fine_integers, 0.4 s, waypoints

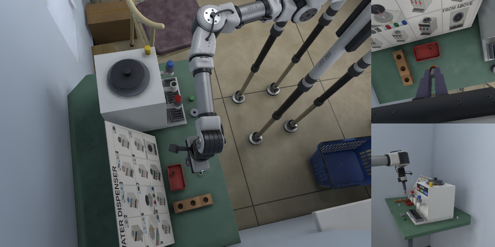R 746 369 165, 20 -3 -98, -10 -99 1, 9. Base. Camera 868 558 1121, -15 -32 -94, -95 30 5
74642,36933,16523,31000,-1601,3138,872,0,0,0

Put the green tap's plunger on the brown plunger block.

76049,49019,10172,31046,-1562,3229,576,-10,-6,-3
